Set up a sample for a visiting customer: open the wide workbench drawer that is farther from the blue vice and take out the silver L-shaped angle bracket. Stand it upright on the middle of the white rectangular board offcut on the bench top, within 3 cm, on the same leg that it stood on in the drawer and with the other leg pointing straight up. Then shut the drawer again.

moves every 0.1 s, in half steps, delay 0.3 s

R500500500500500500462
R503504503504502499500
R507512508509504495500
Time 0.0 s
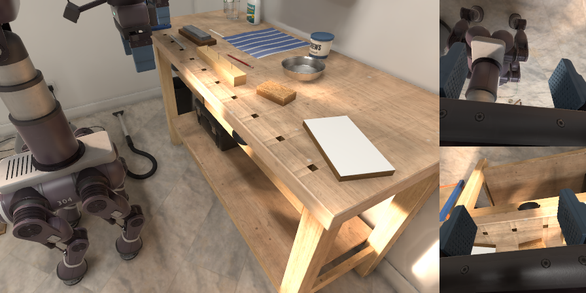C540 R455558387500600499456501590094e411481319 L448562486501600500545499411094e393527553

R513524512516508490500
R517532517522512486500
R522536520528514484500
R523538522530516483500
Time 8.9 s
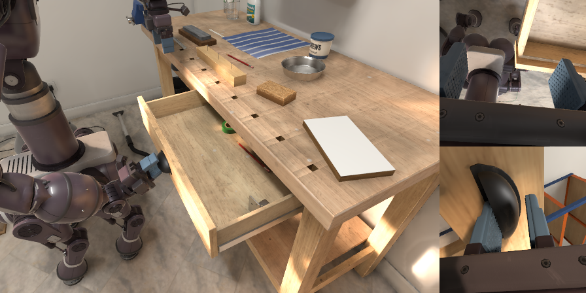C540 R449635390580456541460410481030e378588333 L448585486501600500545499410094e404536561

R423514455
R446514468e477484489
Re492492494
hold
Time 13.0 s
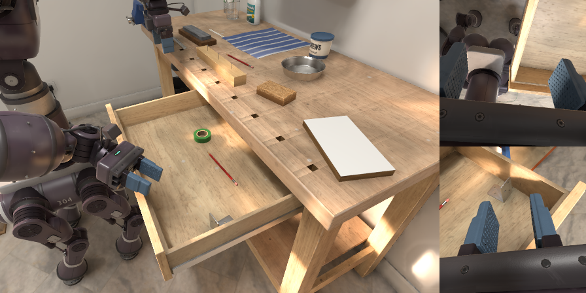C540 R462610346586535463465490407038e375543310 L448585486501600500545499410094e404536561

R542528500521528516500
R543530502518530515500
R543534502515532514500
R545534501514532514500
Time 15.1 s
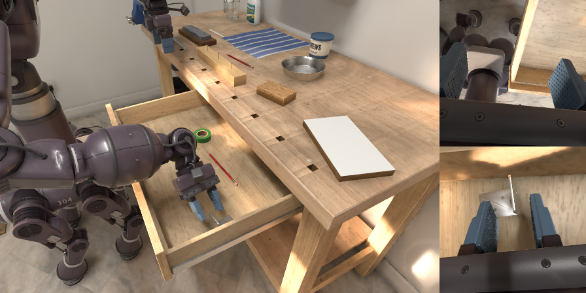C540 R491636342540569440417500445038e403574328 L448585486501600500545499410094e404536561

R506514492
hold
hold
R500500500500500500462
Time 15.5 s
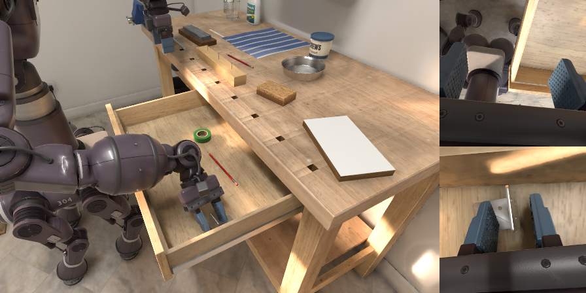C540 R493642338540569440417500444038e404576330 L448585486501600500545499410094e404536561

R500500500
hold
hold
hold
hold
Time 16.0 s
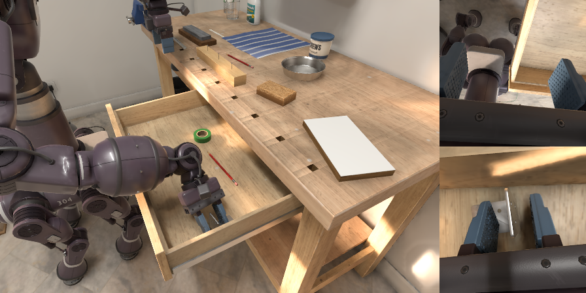C540 R493643338540569440417500444038e404576330 L448585486501600500545499410094e404536561

hold
hold
hold
hold
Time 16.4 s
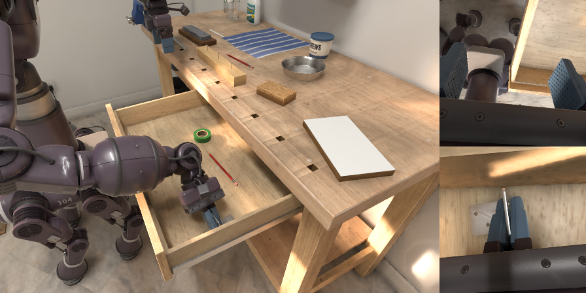C540 R493643338540569440417500444002e404576330 L448585486501600500545499410094e404536561

R492480501
R486458503
R493434511
R508420523501498502500
R521410531
R532406535
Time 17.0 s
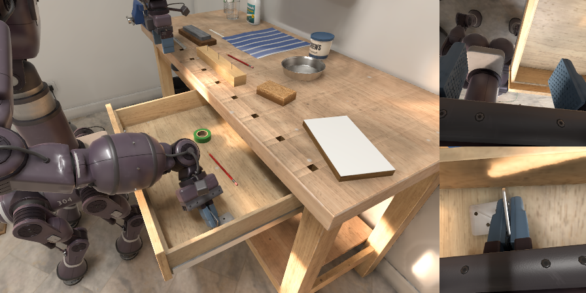C540 R492638338540569440417500444002e403574328 L448585486501600500545500410094e404536561

R539406537e538478506
R544410535
R554418534
R568426531
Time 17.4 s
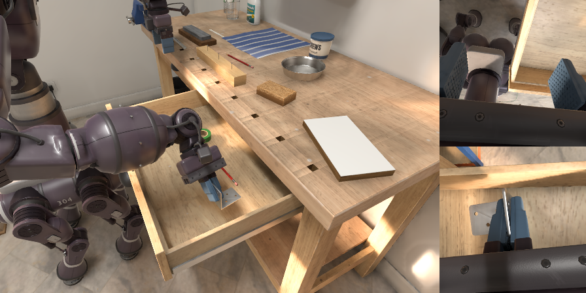C540 R496620345540570441417500444002e408566325 L448585486501600500545499410094e404536561

R582440528
R592454525
R598466520
R602474519
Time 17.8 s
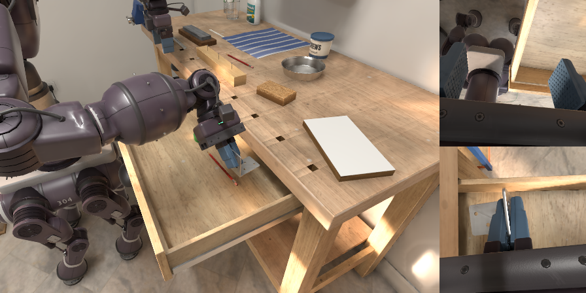C540 R507602352540570441417500444002e419562329 L448585486501600500545499410094e404536561

R605478520
R604480523
R602480525499498498500
R602480530
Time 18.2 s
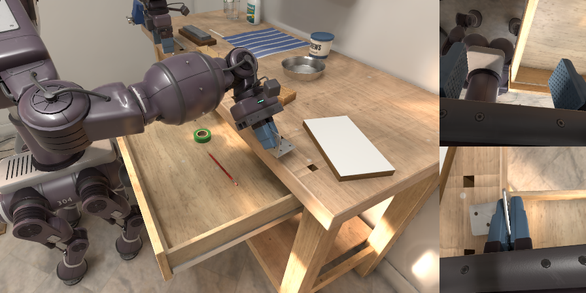C540 R528593356539570441417500444002e435561341 L448585486501600500545499410094e404536561

R598486531499498498500
R589494530499496498500
R570512524
R550528516
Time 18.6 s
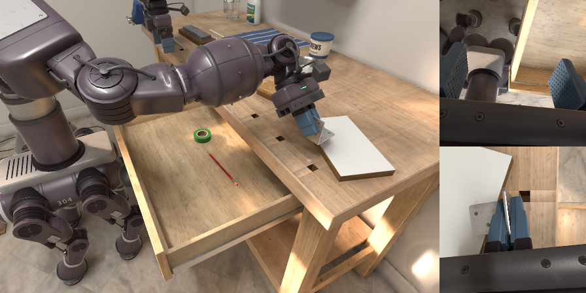C540 R551589361539570441417500444002e451558359 L448585486501600500545500410094e404536561

R529540509
R512542504
R503528501
R500510500
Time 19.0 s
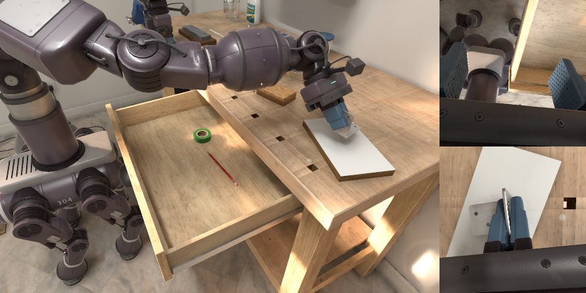C540 R566591366540570441418500443002e462553379 L448585486501600500545499410094e404536561

hold
hold
hold
hold
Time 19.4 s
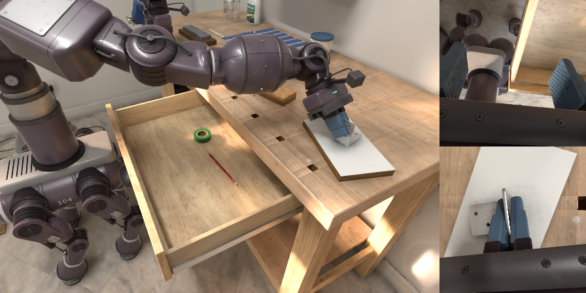C540 R568596367541570441418500443002e463554384 L448585486501600500545499410094e404536561

R500502500
R500508500
R500512500
R500512500
R501510502
R501510502
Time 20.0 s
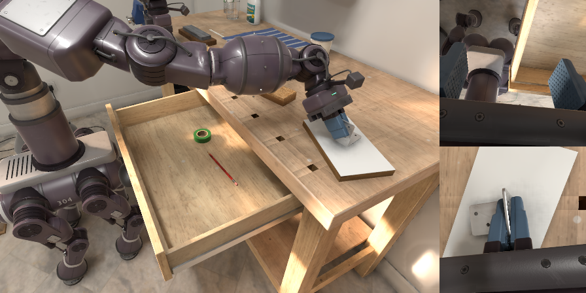C540 R568598367541570441418500443002e463554385 L448585486501600500545499410094e404536561

R500500500500500500500
R500500500
hold
hold
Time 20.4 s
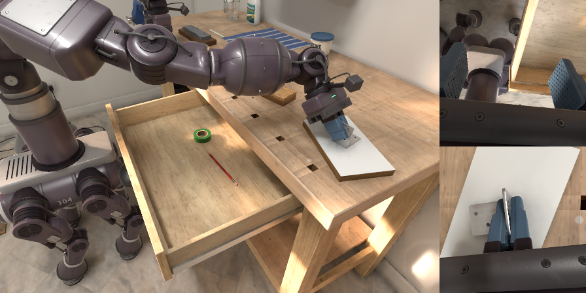C540 R568599367541570441418500443002e464554386 L448585486501600500545499410094e404536561

hold
hold
R500500500500500500532
hold
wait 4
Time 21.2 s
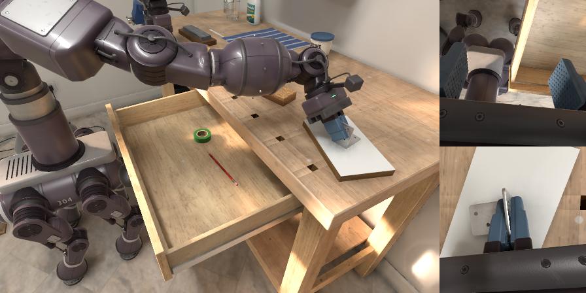C540 R568599367541570441418500443002e463554385 L448585486501600500545499410094e404536561

hold
hold
R491482512
R483462523
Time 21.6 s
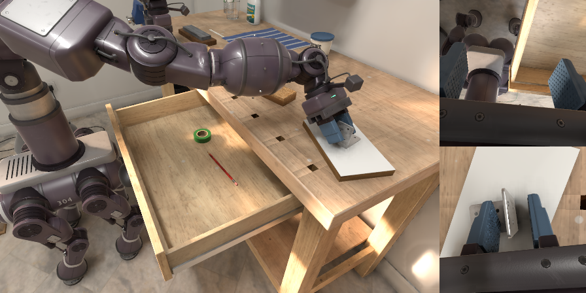C540 R568599367541570441418500443034e463554385 L448585486501600500545499410094e404536561

R470442534
R458434536499498498480
R443452520501492496500
R431476497504488492500
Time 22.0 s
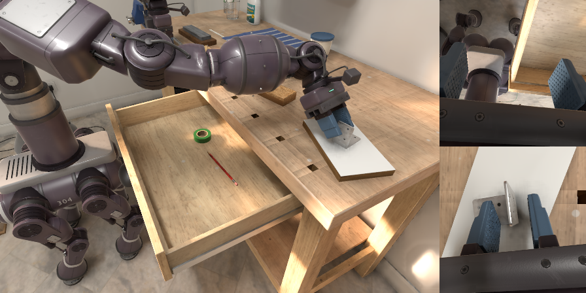C540 R566595369541570441418500443034e462555381 L448585486501600500545499410094e404536561

R422496479504484492500
R413512465503480490500
R408524456504478488500
R409528454504478486500e405484387
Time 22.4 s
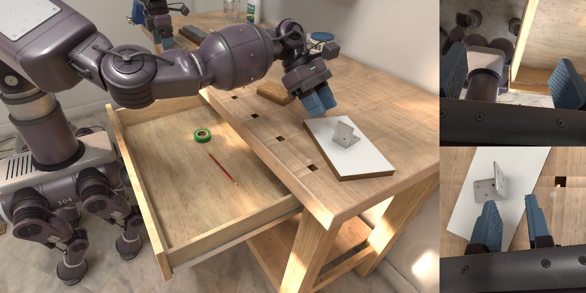C540 R555585374547568444421504439022e454558365 L448585486501600500545499410094e404536561

R414528456504480488500
R417526457502480489500
R418526459502480489500
R418524459504480488500
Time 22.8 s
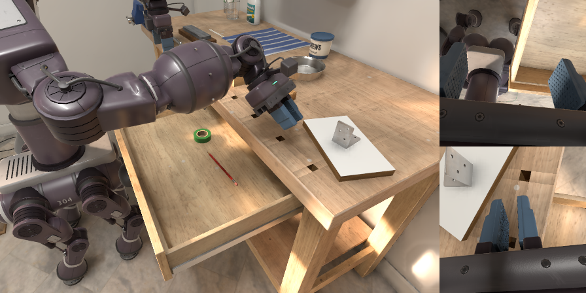C540 R536588366561564454433512427014e435558340 L448585486501600500545499410094e404536561

R421522462504480488500e406478444
R421524462502480489500e391510456
R414528456502478489500e374522462
R407528453504478486500
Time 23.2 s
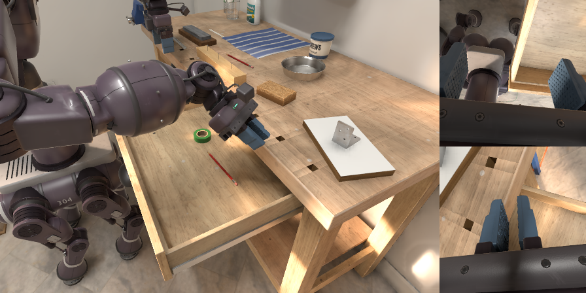C540 R518594357573559466446519418014e416551323 L448585486501600500545499410094e404536561

R405526453503478484500
R407528454503478484500
R407530454504476486500
R406532457503476484500
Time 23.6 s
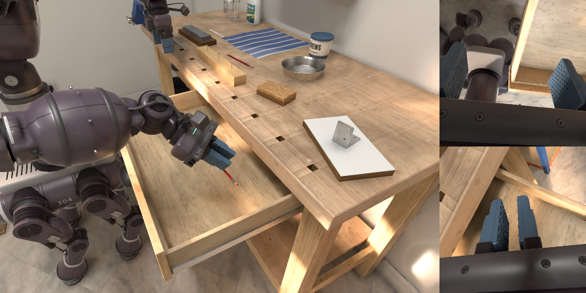C540 R499599349582553480462525411014e390552314 L448585486501600500545499410094e404536561

R406532457503476484500
R407534459502476482500
R409536460504476482500
R409540460504474482500
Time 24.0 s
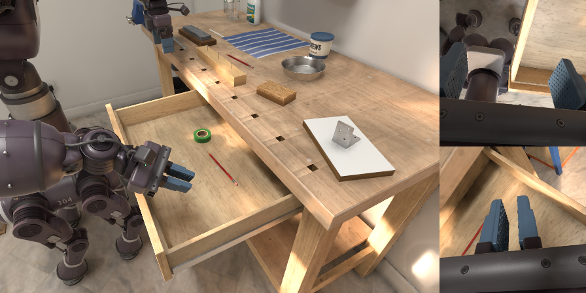C540 R479605339590544497482531407014e361555313 L448585486501600500545499410094e404536561

R411544464503472480500e421554564
R420554473503472478500
R440564485503474473500
R469572503503476473500
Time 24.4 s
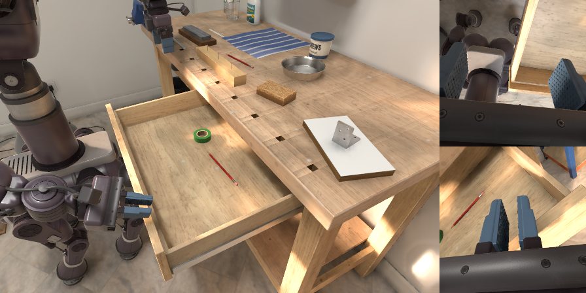C540 R459613330593532515503534406014e336564324 L448585486501600500545499410094e404536561

R498576518502480476500
R520564527501486480500
R528546524500492489500
R522526515501496496500
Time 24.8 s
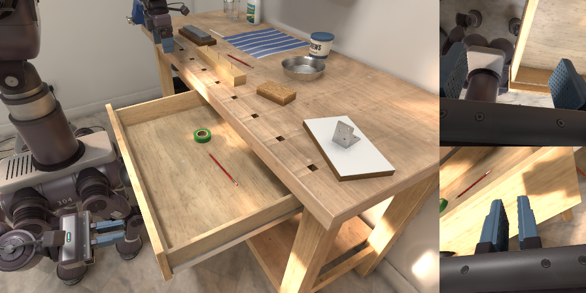C540 R445626326593515534527533410014e330580338 L448585486501600500545499410094e404537562

R511512507
hold
hold
hold
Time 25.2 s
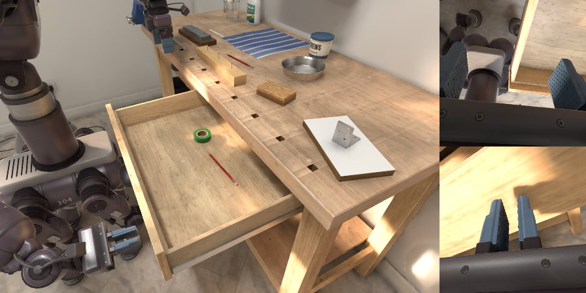C540 R449637331591506540537530412014e339591343 L448585486501600500545499410094e404537562

R513500506
R528500513
R539500520
R544500523
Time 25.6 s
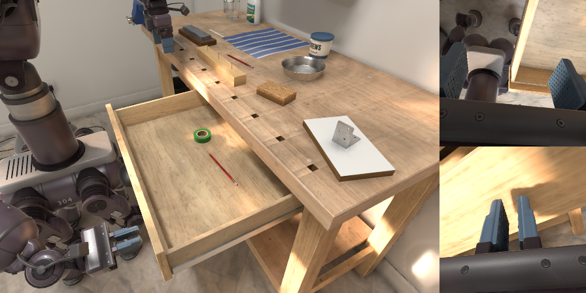C540 R450637331591506541537530412014e340591343 L448585486501600500545499410094e404537562

R565500532
R588500543
R602500553
R607498555
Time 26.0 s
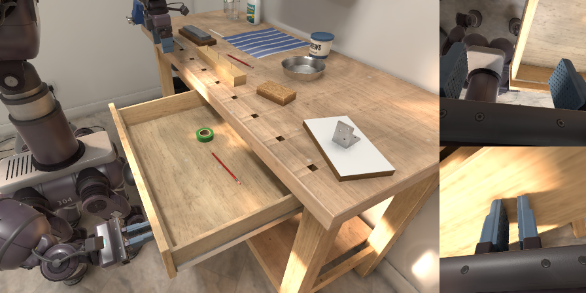C540 R457637335591505540537531412014e343593344 L448585486501600500545499410094e404537562

R609500555
R609500557
R609500557501498502500e596512513
R609500555e597508516
